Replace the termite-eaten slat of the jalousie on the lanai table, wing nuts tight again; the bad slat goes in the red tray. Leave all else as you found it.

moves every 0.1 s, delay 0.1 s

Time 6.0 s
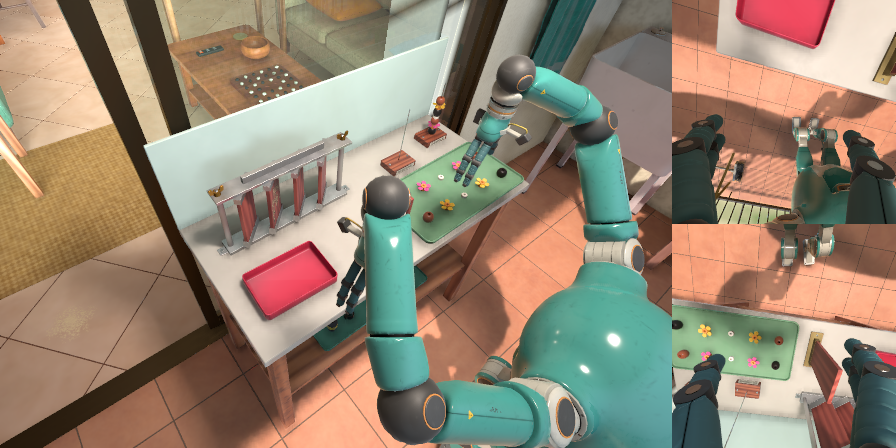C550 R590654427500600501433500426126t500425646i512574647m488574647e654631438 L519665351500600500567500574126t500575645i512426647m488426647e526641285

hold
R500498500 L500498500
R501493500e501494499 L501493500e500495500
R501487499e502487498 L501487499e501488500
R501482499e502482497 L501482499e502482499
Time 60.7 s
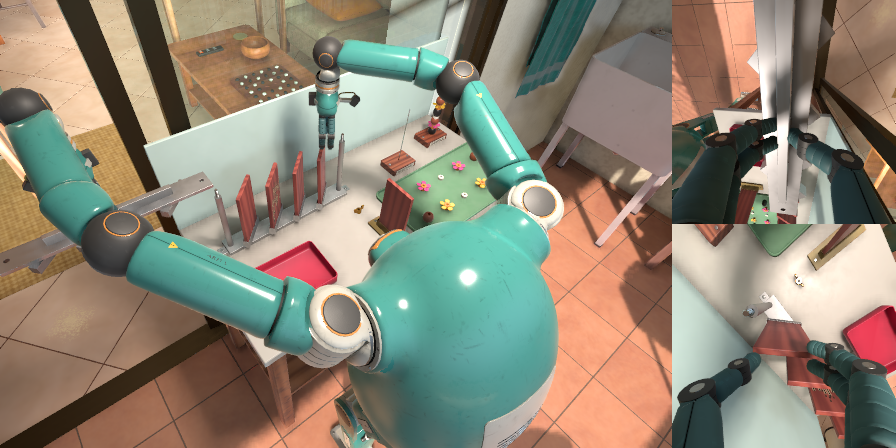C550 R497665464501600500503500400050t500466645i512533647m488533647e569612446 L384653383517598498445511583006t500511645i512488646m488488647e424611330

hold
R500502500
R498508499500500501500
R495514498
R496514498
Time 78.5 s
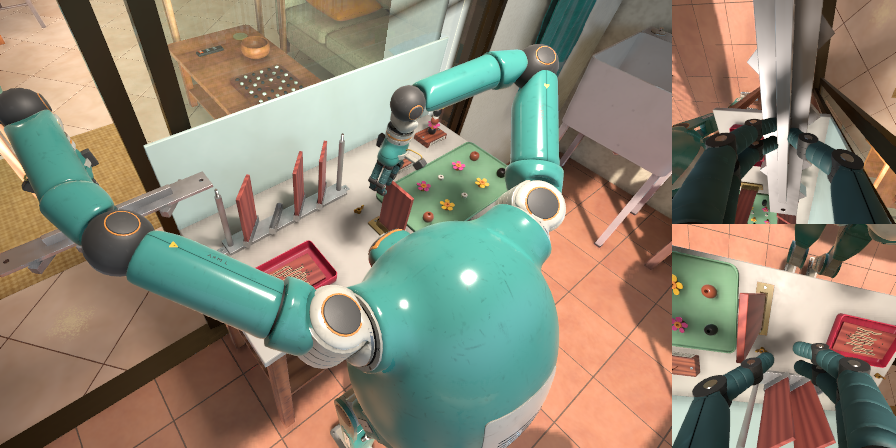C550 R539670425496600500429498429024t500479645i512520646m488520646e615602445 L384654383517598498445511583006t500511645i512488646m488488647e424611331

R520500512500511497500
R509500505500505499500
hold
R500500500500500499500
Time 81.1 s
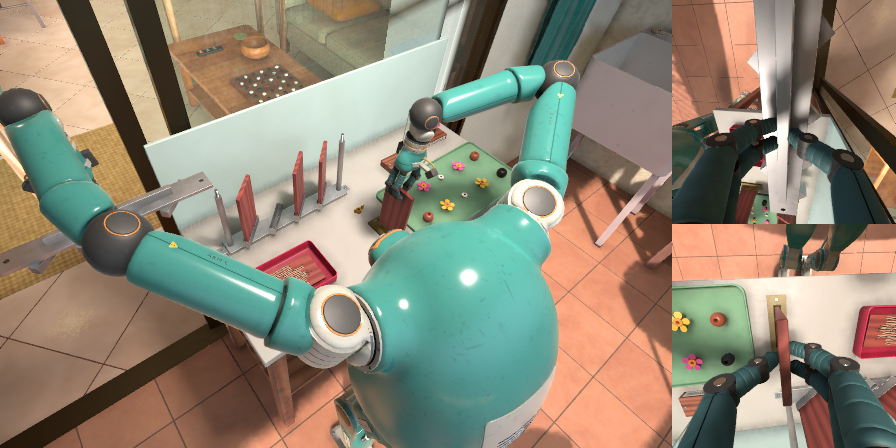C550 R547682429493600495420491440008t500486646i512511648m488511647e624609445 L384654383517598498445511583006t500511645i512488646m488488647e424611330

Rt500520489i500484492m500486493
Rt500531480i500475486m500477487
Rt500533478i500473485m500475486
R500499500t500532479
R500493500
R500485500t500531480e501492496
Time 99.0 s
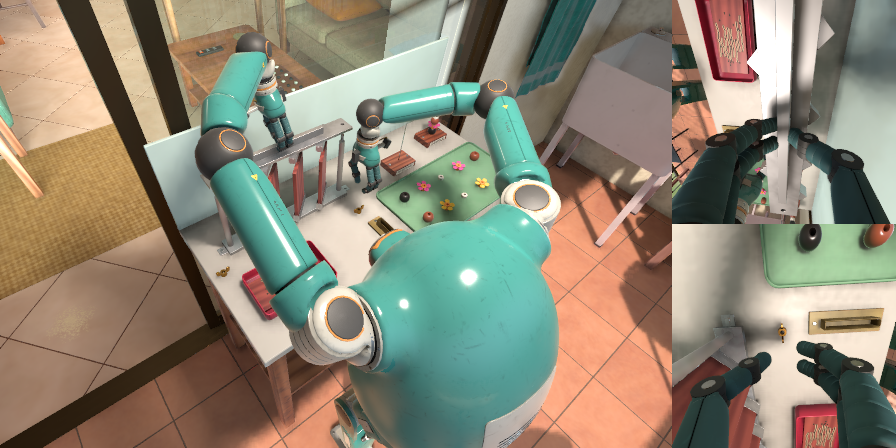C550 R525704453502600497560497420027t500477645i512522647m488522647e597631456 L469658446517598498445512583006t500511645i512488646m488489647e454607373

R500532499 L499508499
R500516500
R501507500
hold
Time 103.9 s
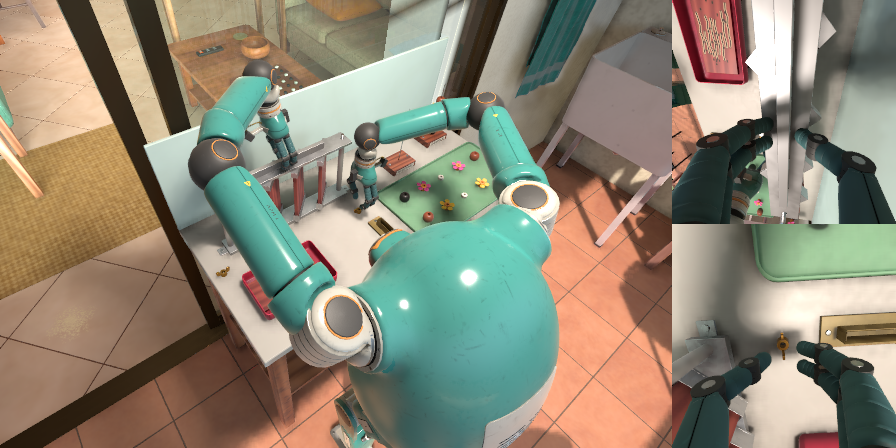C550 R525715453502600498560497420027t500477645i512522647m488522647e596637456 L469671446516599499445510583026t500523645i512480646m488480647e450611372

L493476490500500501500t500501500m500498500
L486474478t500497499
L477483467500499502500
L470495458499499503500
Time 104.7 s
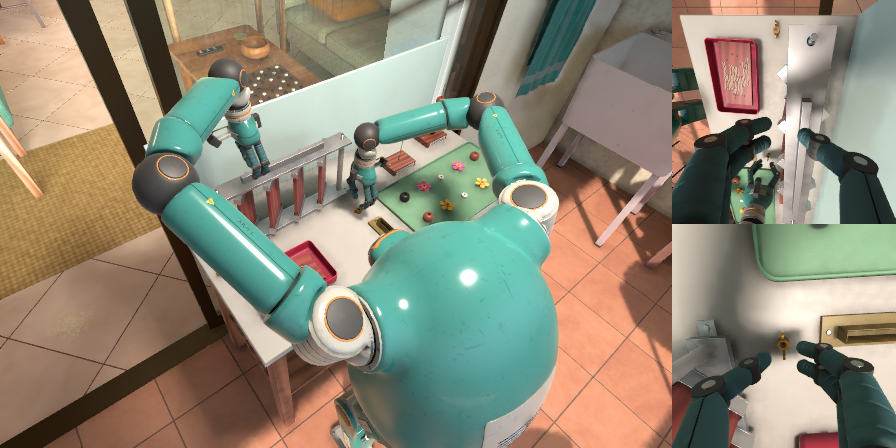C550 R525715453501600498560497420027t500477645i512522647m488522647e596637456 L452660424510600500443506582028t500523645i512479646m488478647e435602350

L468501455498499504500
L468502455499499504500
L470507457499499503500
L473516462499499503500
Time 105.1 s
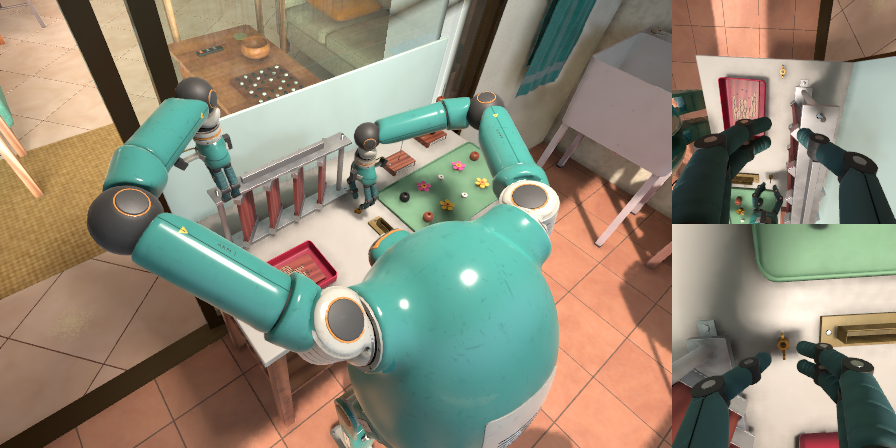C550 R525715453502600498560497420027t500477645i512522647m488522647e596637456 L435661402504600499441503581027t500523645i512479646m488478647e426603326

L483533476
L493547491
L499555499e494515504
L500555501e495514508
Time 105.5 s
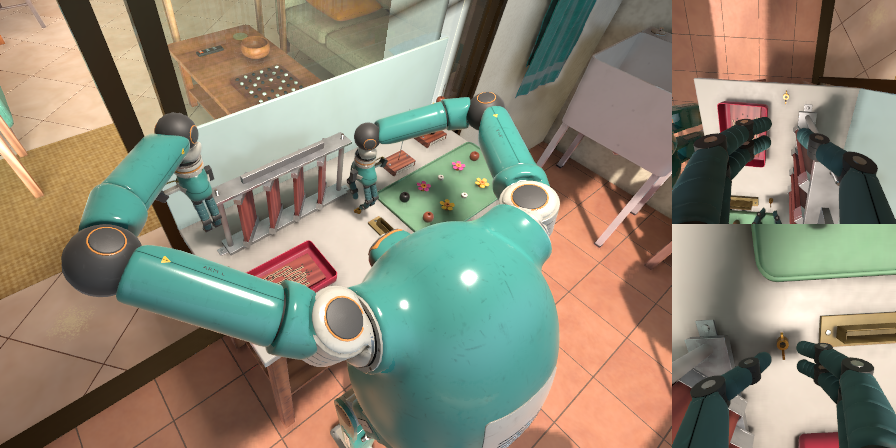C550 R525715453502600498560497420027t500477645i512522647m488522647e596637456 L428677394502600498441503580027t500523645i512479646m488478647e423609321

L500555500
L500555500
L500553500
L500550501
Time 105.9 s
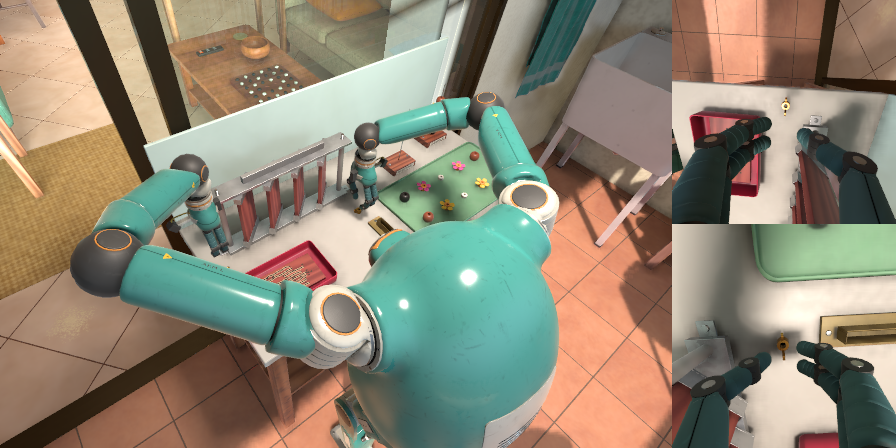C550 R525715453501600498560497420027t500477645i512522647m488522647e596637456 L428701394502600498441503580027t500523645i512479646m488478647e421617326

L500539500500499501500
L500525500
L500512500
hold
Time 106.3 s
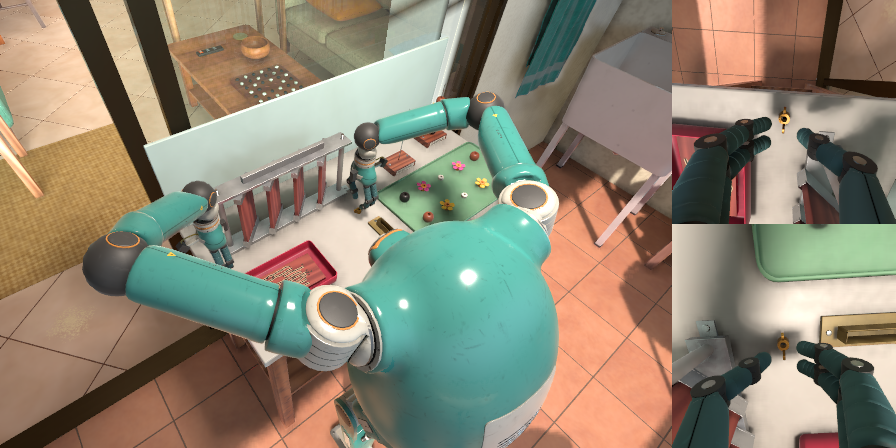C550 R525715453501600498560497420027t500477645i512522647m488522647e596637456 L429716394501600498440503580027t500523645i512479646m488478647e420623329

hold
hold
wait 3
R500507500 L500507500500501500500e501500504
R500514501 L500514500
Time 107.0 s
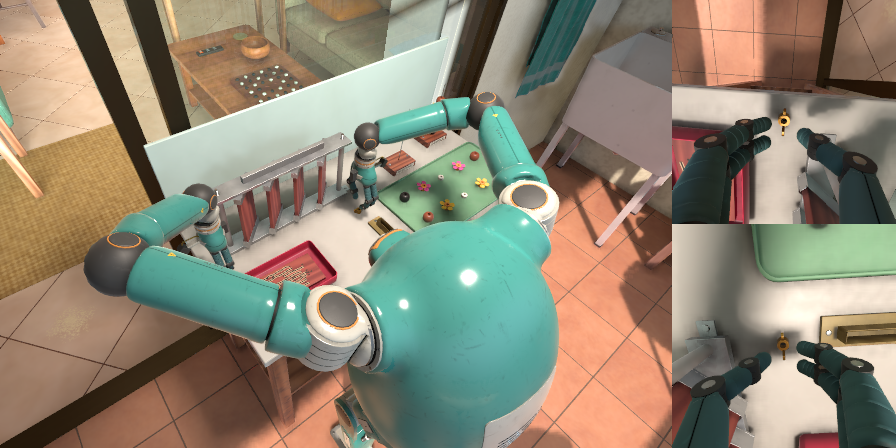C550 R525715453502600498560497420027t500477645i512522647m488522647e596637456 L428716394501600498440502580027t500523645i512479646m488478647e420623329

R500518501501499500500 L500518500500501499500
R500519500 L500519500
R499516500 L500516500500500500500
R500513500 L500513500
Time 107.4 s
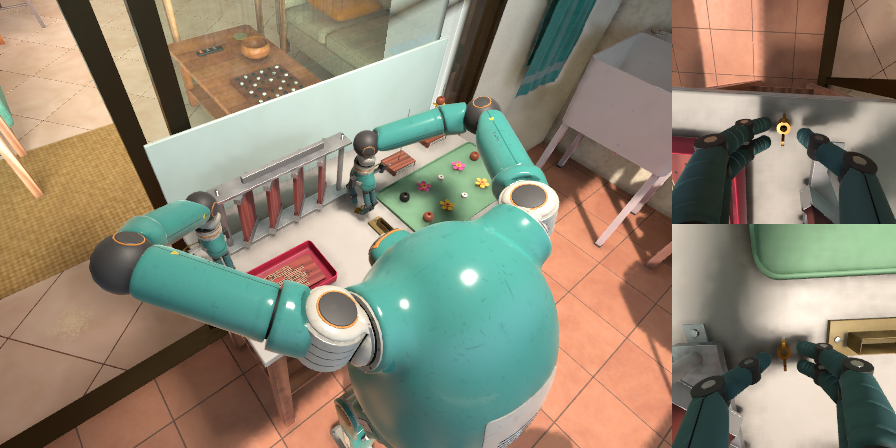C550 R525722453502600498561498420027t500477645i512522647m488522647e595640456 L428723394502600498441503581027t500523645i512479646m488478647e420625331

R501508500 L500507500
hold
hold
Rt500503501i500496500m500496500 Lt500497500i500504500m500505500
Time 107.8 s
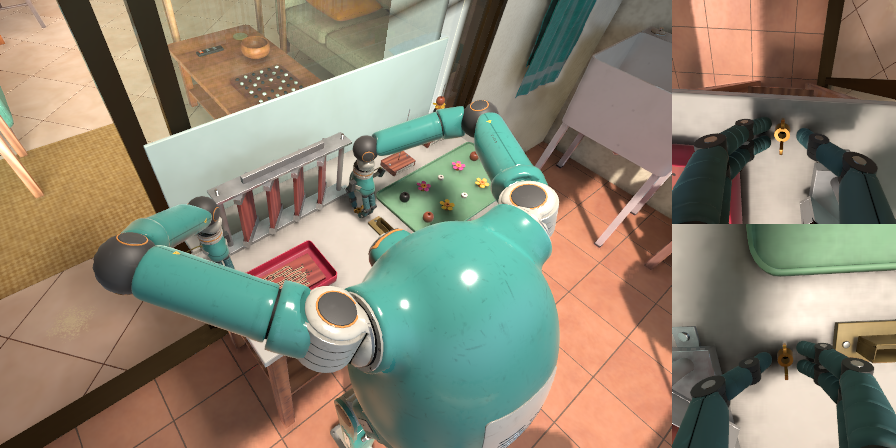C550 R524726453501600499561498420027t500478645i512522647m488522647e594642456 L428726394502600498441502581027t500522645i512479646m488478647e420627332

Rt500504501i500495500m500495500 Lt500496500i500505500
Ri500495500m500495500 Lm500506500
R501502499499500499500t500505500i500495500m500495500 Lt500496500i500505500m500506500
Rt500506500i500495500m500495500 Lt500496500i500505500m500506500
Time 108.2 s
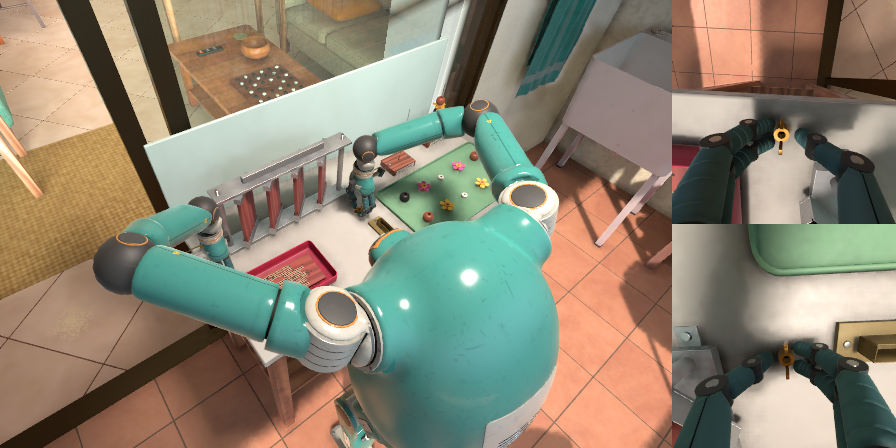C550 R524725454501600499561499420020t500480646i512517647m488517647e594642456 L428726394502600498441502581020t500520645i512483647m488483647e420627332

Rt500506500i500495500m500495500 Lt500496500i500505500m500506500
Rt500506500i500495500m500495500 Lt500496500i500505500m500506499
Rt500506500i500495500m500495500 Lt500496500i500505500m500506499
Rt500504499i500495500m500494500 Lt500496500i500505500m500506500
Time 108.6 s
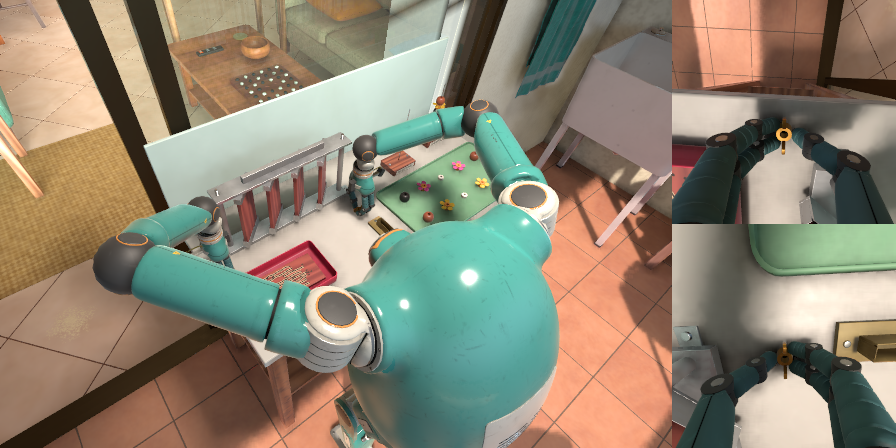C550 R524725454501600499561499420011t500484646i512512647m488512647e594642456 L428726394502600499441502581011t500517645i512488647m488490647e420627332

Ri500499499m500498499 L501502499t500499500i500501500m500501500
Rt500506497i500497498m500496498 Lt500496498i500503498m500502498
Rt500509496i500496497m500495497 Lt500493497i500504497m500503497
R501502498i500495498 Lm500503498
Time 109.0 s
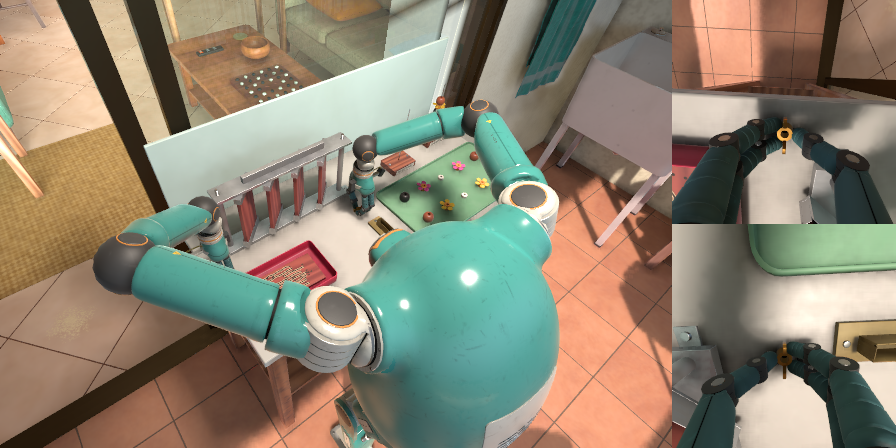C550 R524725454501600499561498420008t500485646i512510646m488511647e594642456 L428726394502600499441502581009t500516645i512490646m488492646e420627332

R501498498 L501498499i500505498m500504499
R501493499 L501493499
R500485500 L500486500
R500479500 L500480500
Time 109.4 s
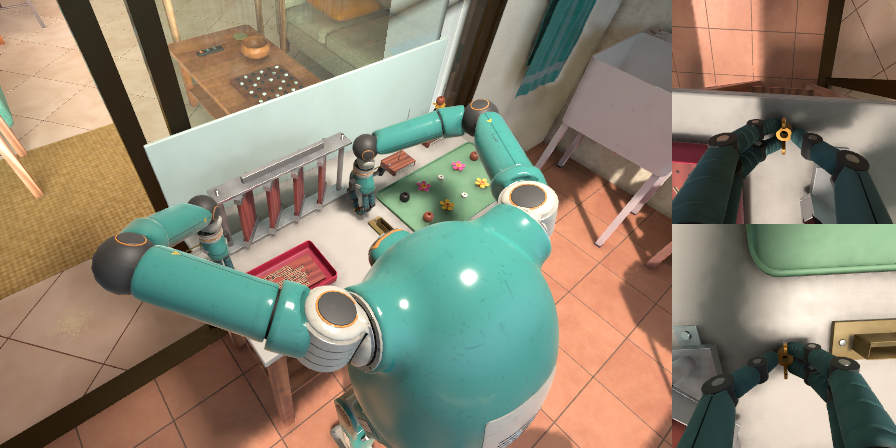C550 R525722453502600498561498420008t500486645i512510646m488511647e595641456 L429723394502600498441503581008t500516645i512489646m488492646e420626331

R500468500e504480500 L500470500
R500456500501500501500e506474499 L500460499500500501500
R500450500e507473498 L500453500501500501500
R500449500e506474497 L501451500
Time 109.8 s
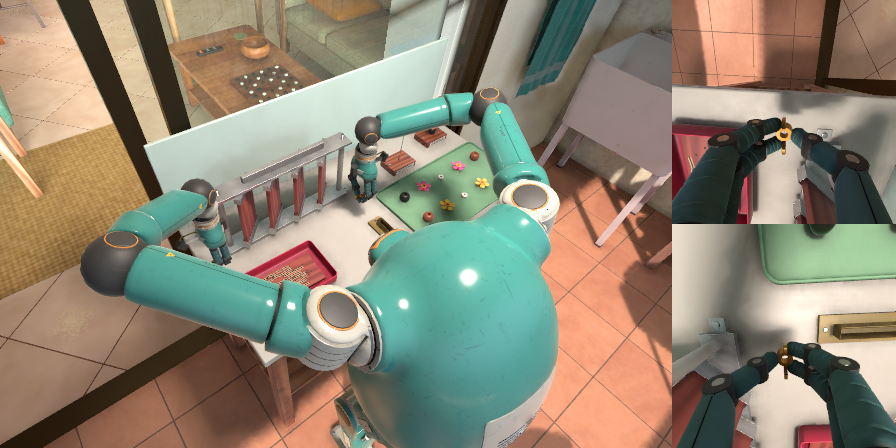C550 R525708453501600500561499420008t500486645i512510646m488511647e597634456 L428710394501600499441501581008t500516645i512490646m488492646e420621328

R500449500500501500500e505476497 L501451499500500500500
R500449500e505476496 L500450500e506480489
R500449500501500501500e504477495 L500451500501500501500
R499448501e502477494 L500450500501499501500
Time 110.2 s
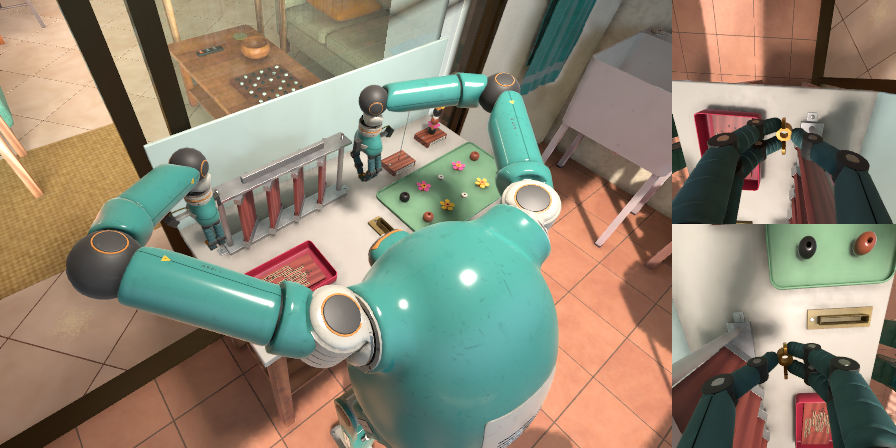C550 R525685453500600500560500420008t500486645i512510646m488511647e599623455 L428688394500600500441500581008t500516645i512490646m488492646e422612322

R497451503e498479494 L500451501
R493455509 L500454506500500500500
R482471522500500500500 L500468522
R473489533 L500482538500500500500
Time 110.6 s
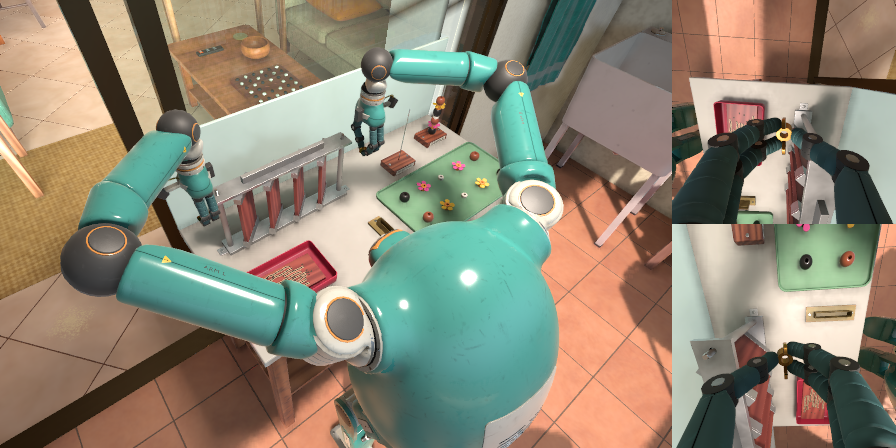C550 R521663458499600501560502420008t500486645i512510646m488511647e596613452 L429666398499600501440499580008t500516645i512490646m488492646e425604322

R469500539 L500494547
R471503537e465504495 L501500545
R480504526 L501504531
R488504514 L500505516501500501500
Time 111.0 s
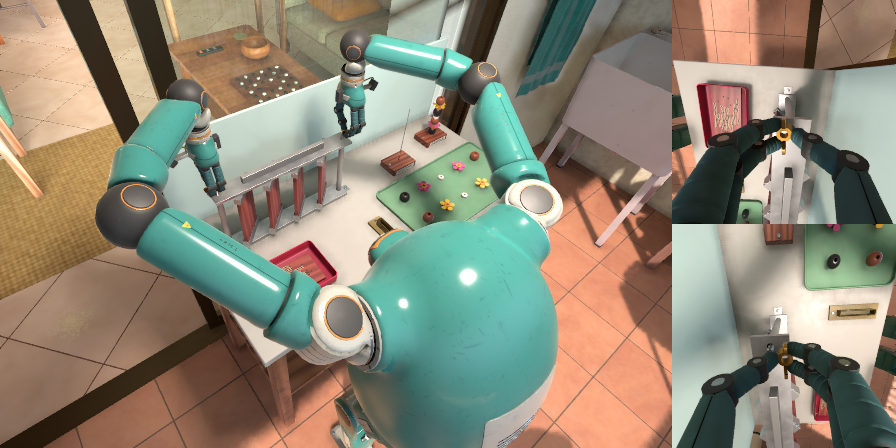C550 R510664473499600500560501420008t500486645i512510646m488511647e581615451 L430665416500600501440499580008t500516645i512490646m488492646e430605340

R495505506 L500504506
hold
hold
hold
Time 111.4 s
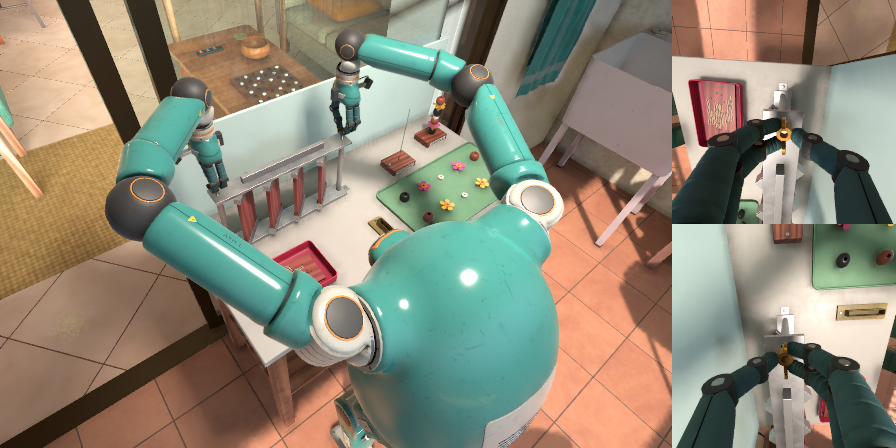C550 R509665475499600501560501420008t500486645i512510646m488511647e580616451 L430666417499600501440498580008t500516645i512490646m488492646e430605341

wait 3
L501501500
R500501500 L502503500
R500503501 L501504500
R500504501 L500504500
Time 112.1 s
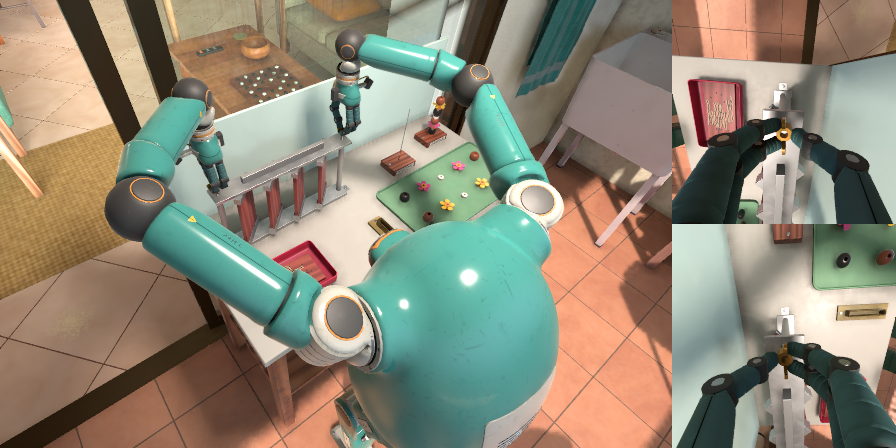C550 R509665475499600501560502420008t500486645i512510646m488511647e580617451 L430667417499600502440498580008t500516645i512490646m488492646e430605341

R500504500 L500504500
R500504499 L500505500
R500506500 L500505500
R500506501 L500506500
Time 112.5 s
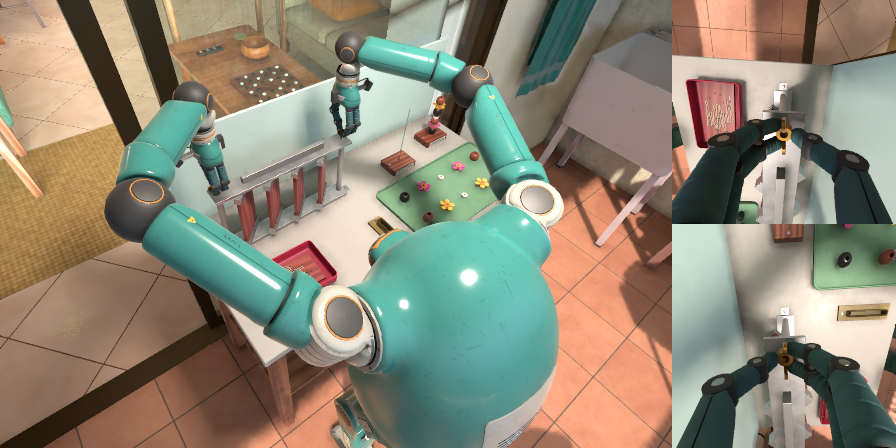C550 R509667475499600501560502420008t500486645i512510646m488511647e580617451 L430669417499600501440498580008t500515645i512490646m488492646e429606341

R500505501t500507498m500494497 L500505500
hold
hold
hold
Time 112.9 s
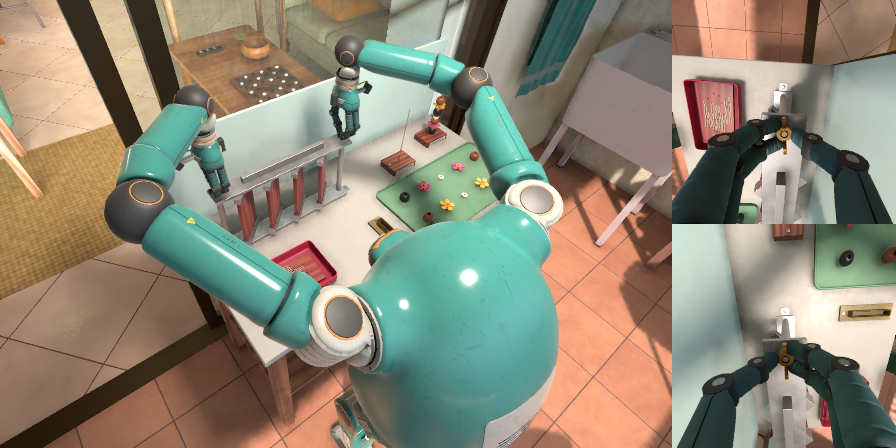C550 R509669475499600501560501420007t500486646i512510646m488511646e580618452 L430670417499600502440498580007t500516645i512490646m488493646e429607341

hold
R501500500t500505498m500494498 Lt500495499i500504499
Rt500502499i500498499m500497499 Lt500498500i500502500m500501500
Rt500499500i500501500m500501500 Lt500501500i500499500m500499500
Rt500498500i500502500m500502500 Lt500502500i500498500m500498500
Rt500497500i500504500m500503500 Lt500503500i500497500m500496500
Rt500496500i500505500m500504500 Lt500504500i500496500m500495500
Rt500491500i500512501m500511500 Lt500510500i500487500m500484500
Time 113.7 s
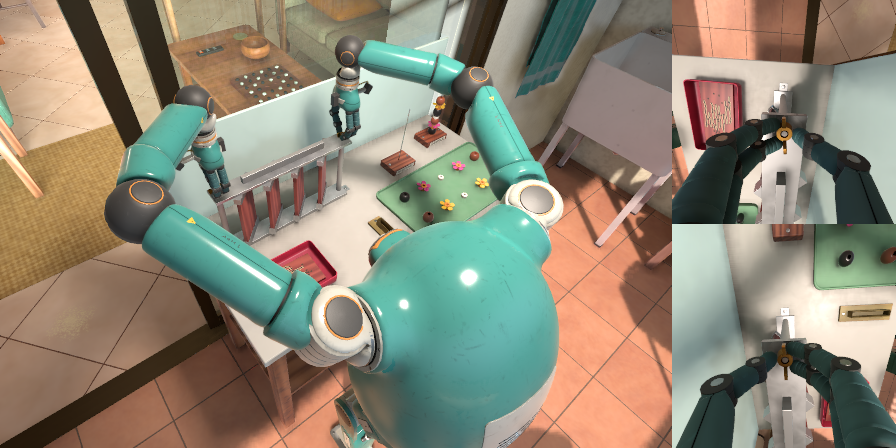C550 R509669475499600501560501420013t500483646i512512646m488514647e580618452 L430670417499600501440498580013t500518645i512487647m488490646e429607341

Rt500489500i500514501m500513500 Lt500510500i500486500m500483500
Lt500507500i500489500
Ri500507500
Rm500502500
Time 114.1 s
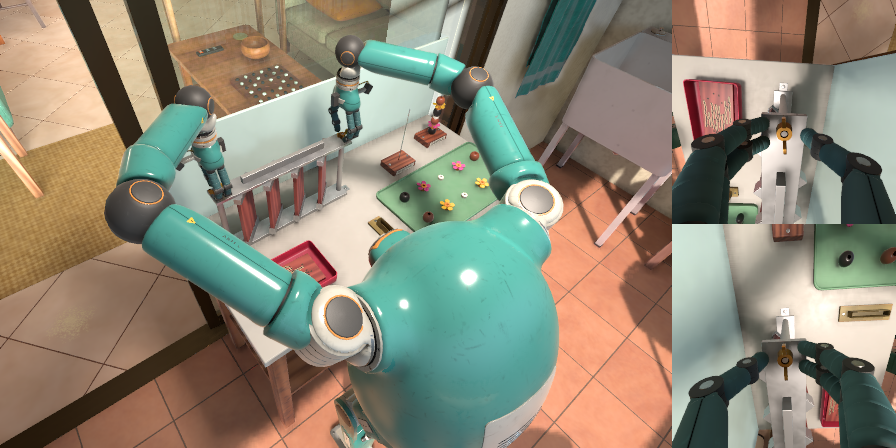C550 R509669475499600501560502420034t500473646i512525647m488525647e580618452 L430670417499600501440498580036t500528646i512475647m488475646e429607341

hold
L501500500
R504498499 L504497499
R510495497499500499500 L509494498499500499500
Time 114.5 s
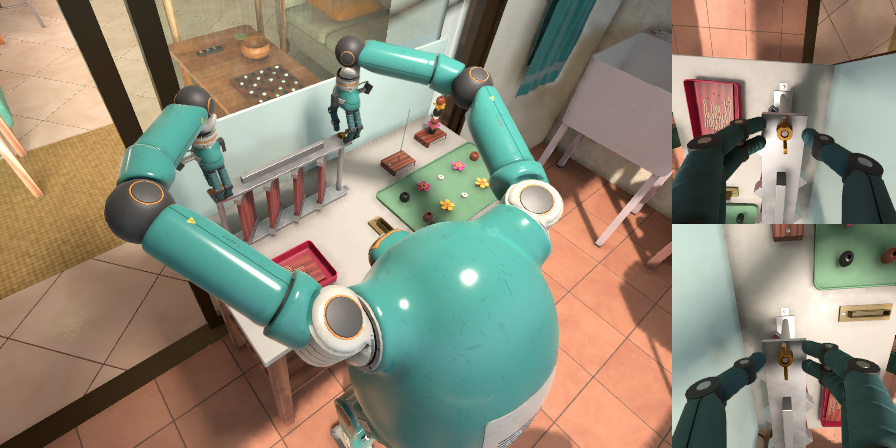C550 R509669475499600501560501420039t500472646i512528647m488527647e581618452 L431670417499600501440498580038t500528646i512473647m488472646e429606341

R518495497 L516495498
R523498497 L522498498499500499500
R520501491 L520500490
R513501481 L514500481e498493484
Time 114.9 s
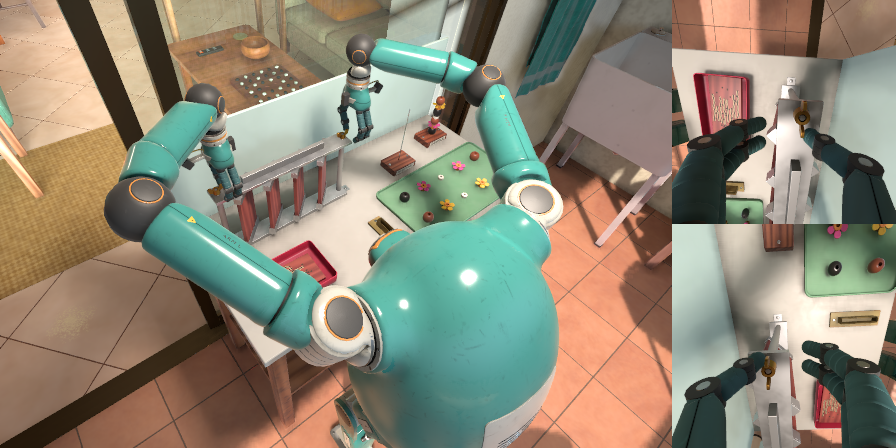C550 R518667472500600500560501420040t500470646i512528647m488527647e590617453 L439668414500600500440500580040t500530646i512473647m488472646e429605340

R501500475 L502500476
R489499476t500502499 L489500476
R479500485e480496496 L479501485t500497499
R474500497t500502499 L473501497
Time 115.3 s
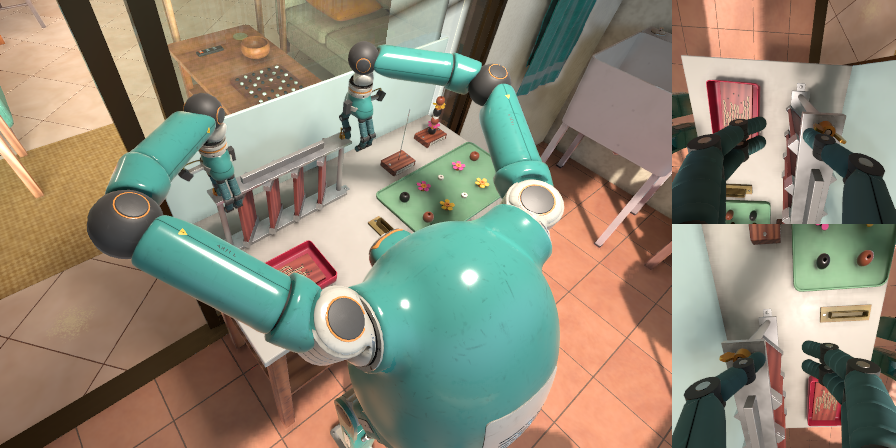C550 R516668464500600501560500420039t500471646i512528647m488527647e590616453 L437668406500600500440500580039t500529646i512473647m488472646e428604333

R477501511 L477501510t500499500
R485502521t500499500 L485501521t500501501
R498501526 L498500526t500503501
R511501525t500497501 L510500525t500504501
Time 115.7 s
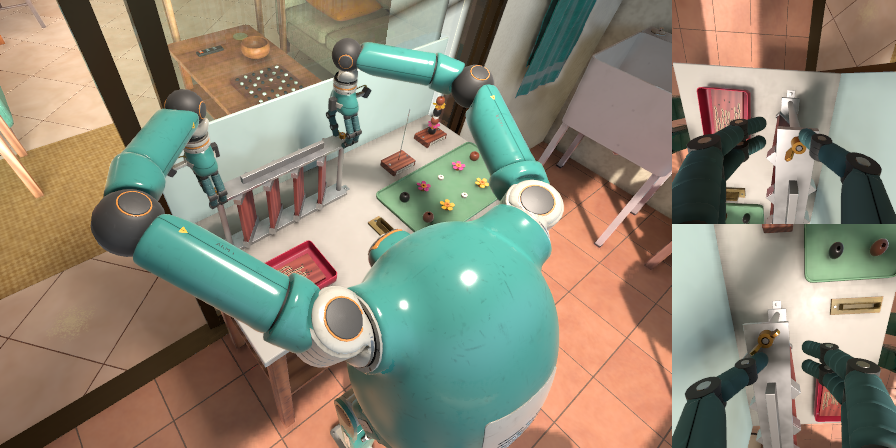C550 R507668469500600500560500420036t500474645i512528647m488527647e580617451 L429669411501600500440500580036t500525645i512473647m488472646e428606335

R521500516 L520500515t500504501
R526500504t500497501 L526500504
R523499490 L523499490t500501500
R516500480e521493501 L516500480
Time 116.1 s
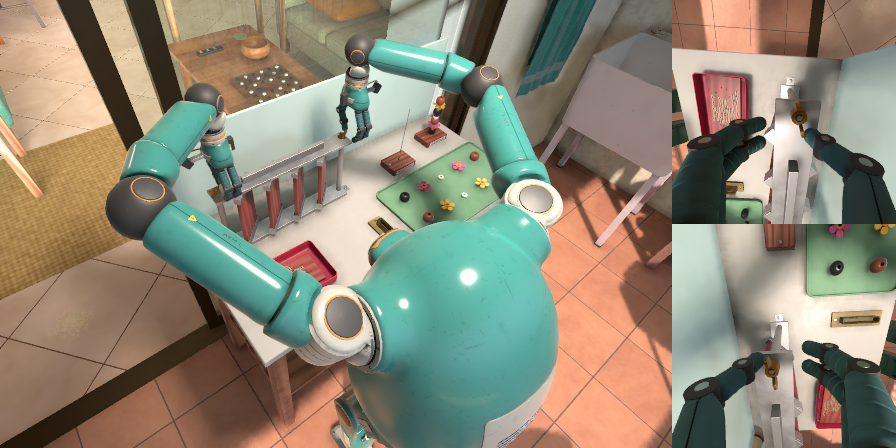C550 R516668474500600500560500420041t500469646i512528647m488527647e587618453 L437669416500600500440500580041t500531646i512473647m488472646e430605342

R503500475t500502500 L503501475t500498499
R491500475t500503499 L491501475t500497499
R480500483 L481500484t500496499e496500484
R474500495t500503499 L474500495e499500496
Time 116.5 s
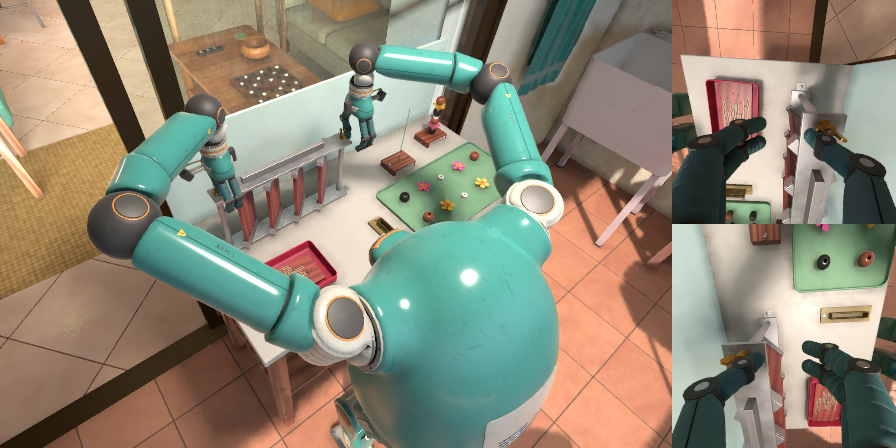C550 R516668464500600501560500420040t500470646i512528647m488527647e591616452 L437669406500600500441500580040t500530645i512473647m488472646e427604333

R476501509 L476501508t500498500
R483501519 L483502519
R496502525 L495501525t500502501
R508501525t500498501 L508500525
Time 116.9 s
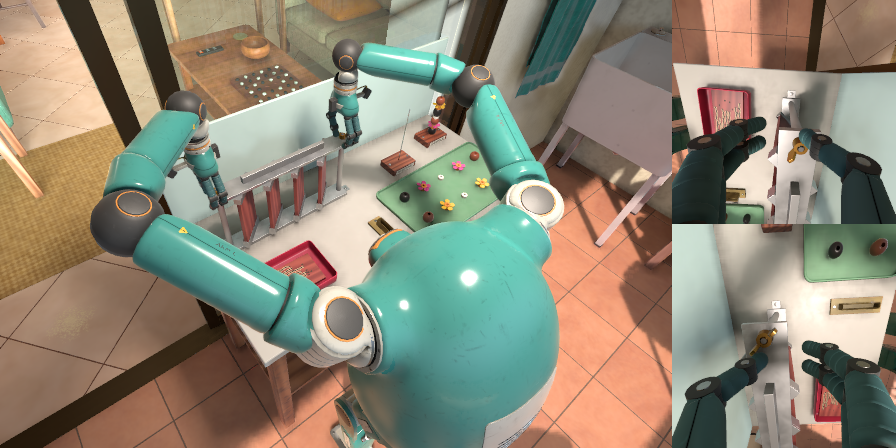C550 R508668470500600500560500420036t500474645i512528647m488527647e580617451 L429669412501600500440501580036t500525645i512473647m488472646e428606338

R519500517t500497501 L519499517t500504501
R526500506 L526499506
R524500493 L524500493t500502500
R518500482e521494502 L518500482
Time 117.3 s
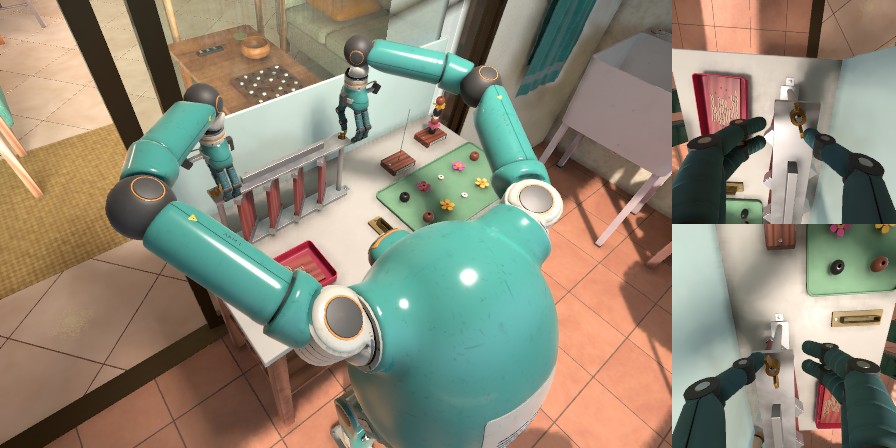C550 R517668473500600500560500420041t500470646i512528647m488527647e589618453 L438669415500600500440500580041t500531646i512473647m488472646e430605341

R505500476 L505500476t500498499
R493499475t500502500 L493501475
R481499482 L482501482t500496499
R475500492t500502500 L475501492
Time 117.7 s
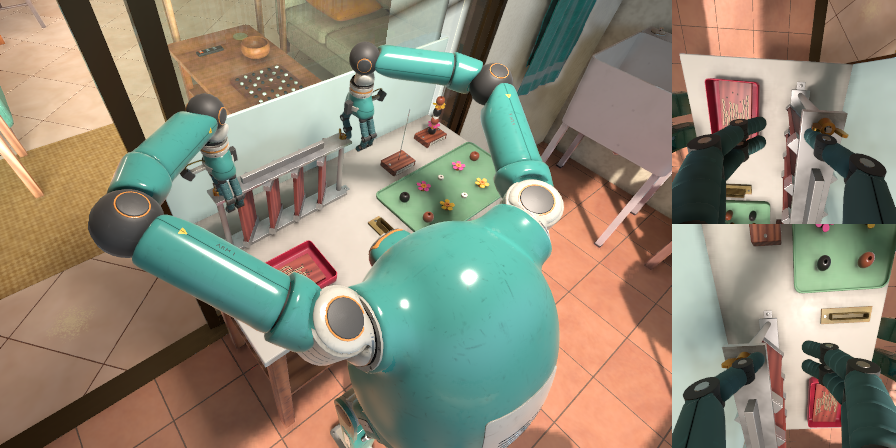C550 R515668464500600501560501420039t500471646i512528647m488527647e589616452 L437669406500600500441500580039t500529645i512473647m488472646e427604332

R476501506 L475501506t500498500
R481501517 L480501517e503502516
R493502524t500499500 L493501524e506500522
R506502526t500498500 L506500526t500503501
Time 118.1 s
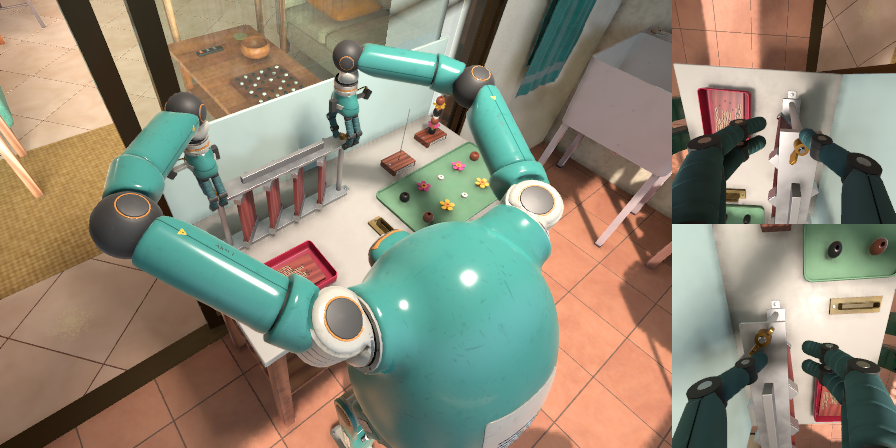C550 R507668469500600500560500420037t500473646i512528647m488527647e580618451 L429669412501600500440500580036t500525645i512473647m488472646e428606337

R518500519e514499503 L518499519
R525499509t500498500e523497504 L525499509t500503501
R524500495e526496503 L525500495t500502501
R519501483 L519501483
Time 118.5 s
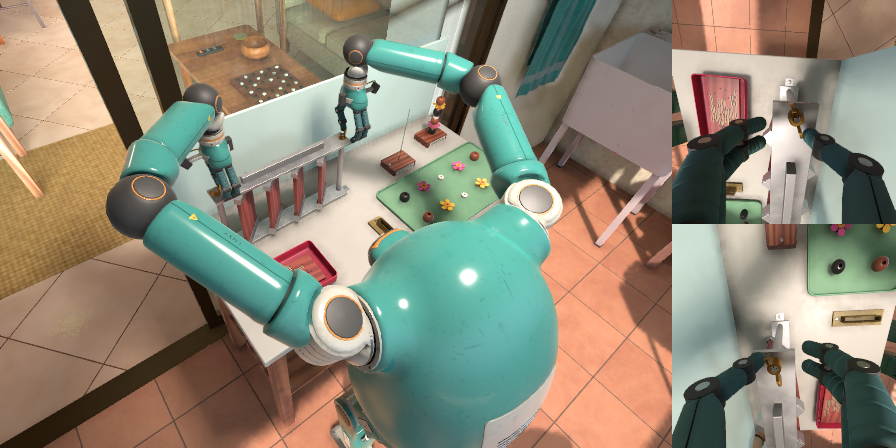C550 R517669473500600500560500420040t500470646i512528647m488527647e588617453 L438669416500600500440500580041t500530646i512473647m488472646e430604341

R507499476 L507500476t500499500
R495500474 L495501474t500498499
R484500480t500502499 L484501481t500497499
R476500490t500503499 L476500490t500497499
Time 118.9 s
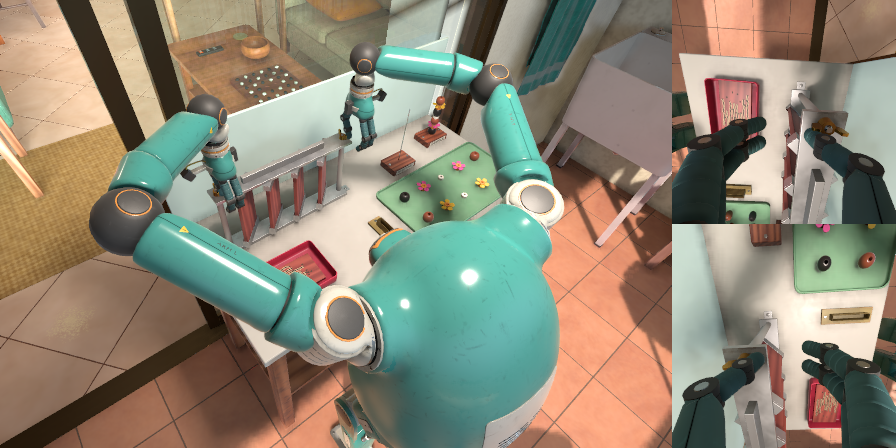C550 R517669465500600501560500420040t500470646i512528647m488527647e591616453 L438669407500600500441500580041t500530646i512473647m488472646e428604334

R475500504 L475501504t500498499
R479501516 L479501516
R492502523 L492501523
R505502524t500498501 L505500524t500503501
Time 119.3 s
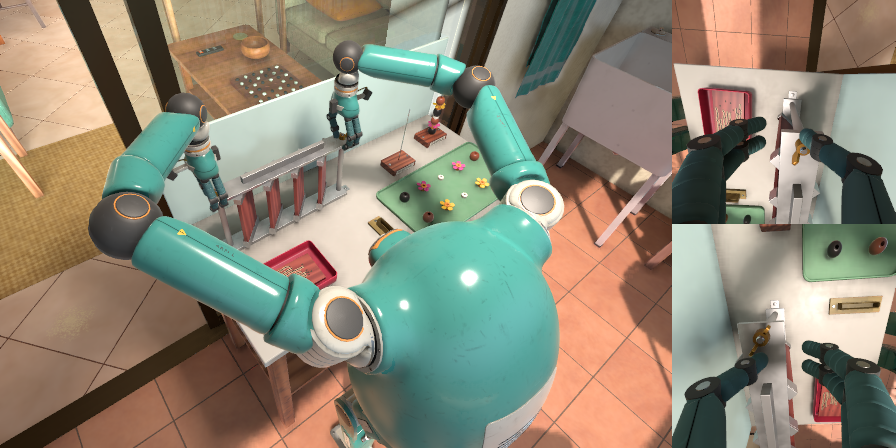C550 R507668468500600500560500420036t500474644i512528647m488527647e581617451 L429670410501600500440500580036t500526644i512473647m488472646e427606334

R509500517t500497501e505498501 L509499516
Rt500497501 L505499507t500503501
Rt500498501 L501500501t500502501
hold
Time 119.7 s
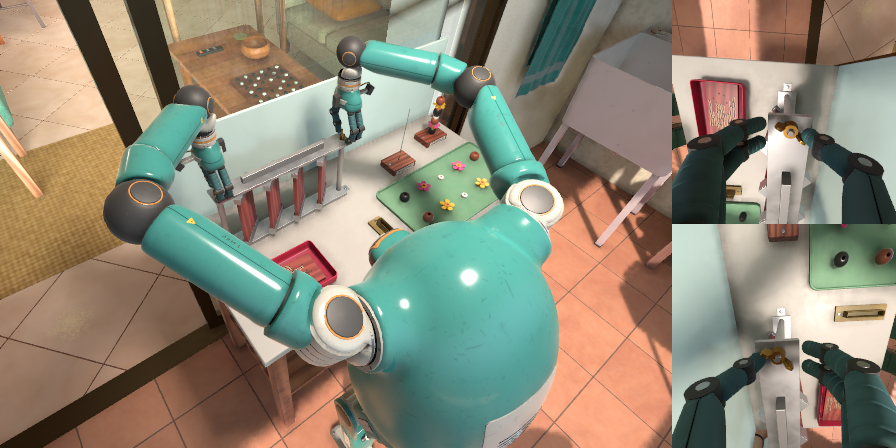C550 R510669473500600500560500420039t500471646i512528647m488527647e582618452 L431669415500600500440500580039t500529646i512473647m488472646e429606341

Lt500501500
Rt500501500
hold
hold
R510500503500502500500 L509500503500502500500t500499500
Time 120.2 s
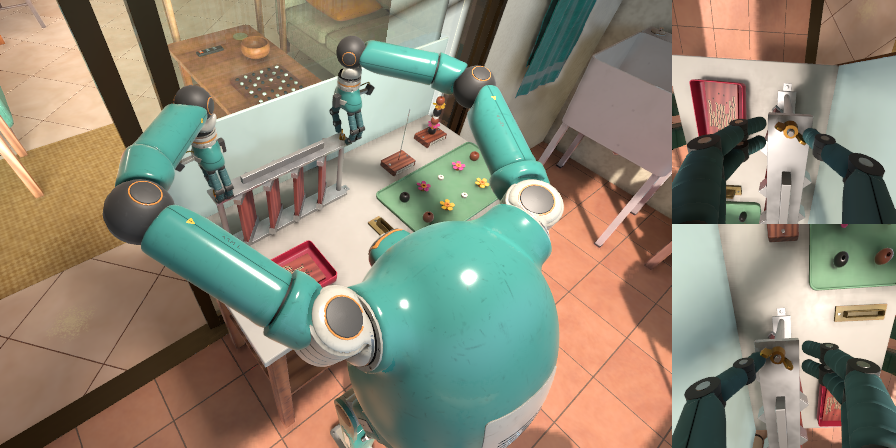C550 R510669473500600500560500420039t500471646i512528647m488527647e582618452 L431670415500600500440500580040t500530646i512473647m488472646e429606341

R519500505500503500500 L519500505
R522500498500501500500t500501499 L523500498
R519500488500498500500 L520500488500498500500t500498499
R510500479 L509500479t500497499
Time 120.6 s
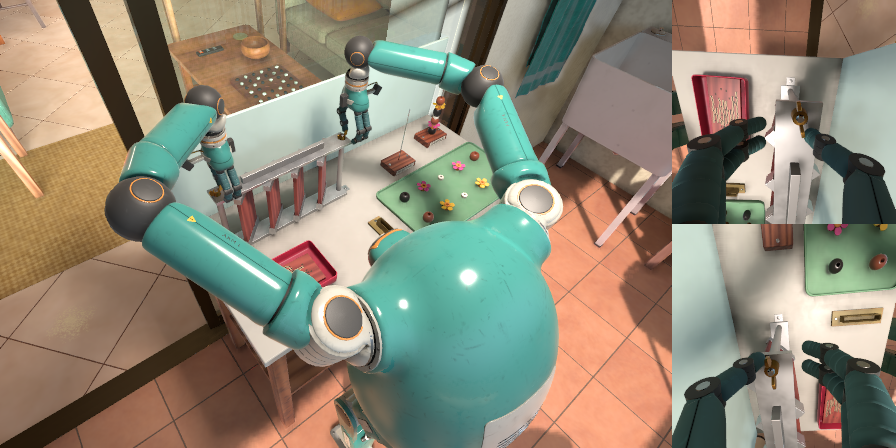C550 R517669473500600501559501419040t500470646i512528647m488527647e590617453 L438670415500600500441500581041t500531646i512473647m488472646e429605339

R499500476 L499500476e496495479
R488500481e491496498 L488500481t500496499
R482499488t500505500i500495500m500496500 L483499488t500495500i500504500m500503501
R486492494t500512500i500488500m500488500 L486493494t500489500i500512500m500511500
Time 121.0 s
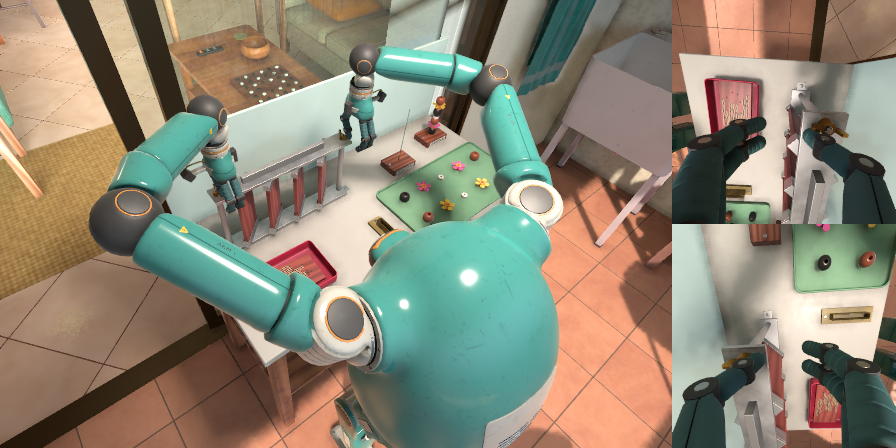C550 R517669465500600501559501420039t500471645i512528647m488527647e590616453 L438670407500600500440500580039t500529645i512473647m488472646e428604333

R493486500499498500500t500506500i500495499m500495500 L493487500500499500500t500490500i500511500m500511500
R496488513500493500500t500509498i500492498m500492498 L496488513500493500500t500492498i500506498m500506498
R495495524500487500500t500520492i500483494m500483494 L494494524500487500500t500480492i500515494m500515495
R494501528500485500500t500503499i500498499m500497499 L493499528499484500500t500499500i500501500m500502500
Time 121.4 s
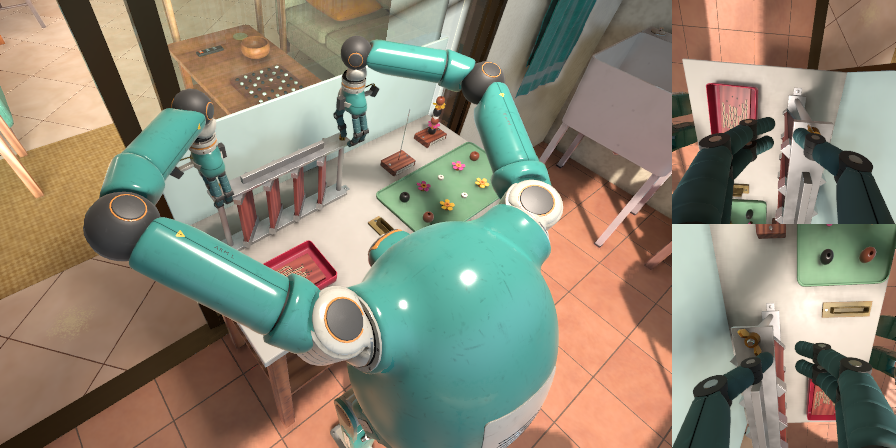C550 R512664467500600500565500424019t500482644i512518646m488518646e584616452 L433665409500600500435500576017t500517644i512483646m488482646e429603336

R493502524500485500500t500511496i500490497m500490497 L493501525500485500500t500495499i500505499m500505499
R496507514500490500500t500492504i500505503m500506503 L496507514500491501500t500509504i500495503m500496503
R499512504t500504500i500496500m500497500 L499513504
R500512500t500492504i500505503m500506503 L500513500
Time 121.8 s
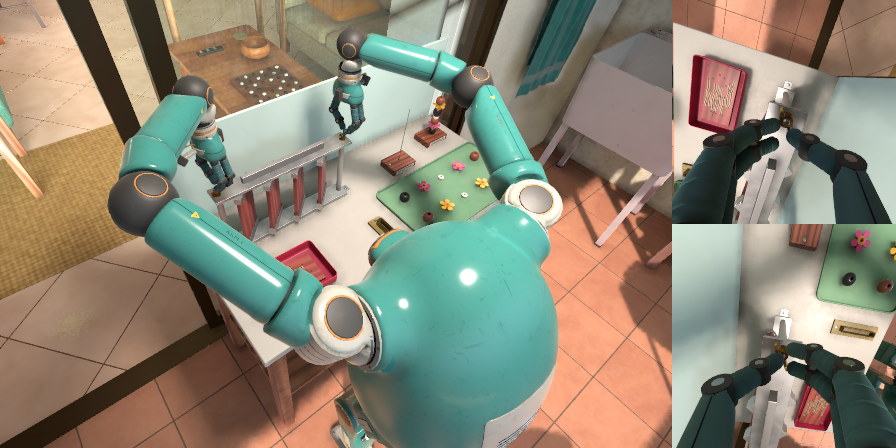C550 R510666476500600500577500437002t500491642i512510644m488510644e580618452 L431666418500600500423500564007t500512643i512488645m488487645e431604343

R500508500501503500500 L500508500501503500500t500502501
R501506500500519500500t500493503e502497500 L500504499500518500500
R502502499500536500500t500495502e503494499 L501501498500535500500
R501500497500543500500t500498501 L501500498500543500500
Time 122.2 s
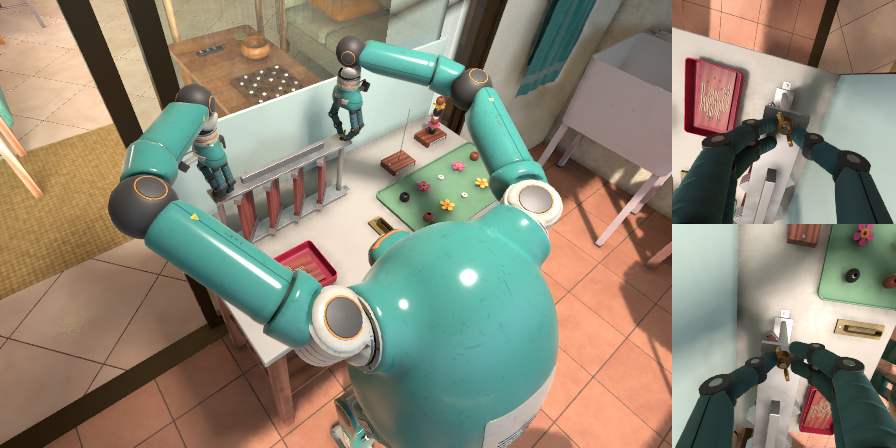C550 R510670476500600500570500428014t500484645i512514647m488515646e581619452 L431670418500600500430500572015t500517645i512485646m488485647e430606343

R500499497500544500500t500501500i500501500 L502500498500544500500
R501500498500544500500t500502499 L501501497500544499500e498502496
R501500498500544500500 L501500497500545499500
R500500497499545500500t500503499e499494498 L500499498500545500500t500498500
